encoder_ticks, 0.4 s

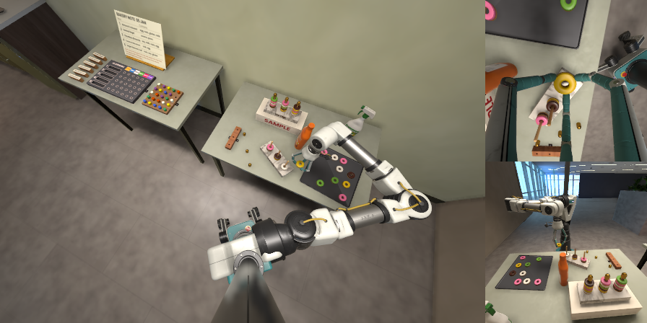R joints 75 100 -67 120 -86 90 90, 345 -437 162, 0 0 -100, -35 94 0, 39, tips 0 -27 199, 21 13 200, -22 13 199. Torso joints 265. Base. Camera 126 -27 1039, 35 -10 -93, -29 -96 -1
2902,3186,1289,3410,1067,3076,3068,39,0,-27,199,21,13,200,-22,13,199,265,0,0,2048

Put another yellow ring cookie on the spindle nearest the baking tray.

2900,3056,1322,3394,1040,3121,3130,24,0,-20,197,12,6,197,-13,7,196,265,0,0,2048
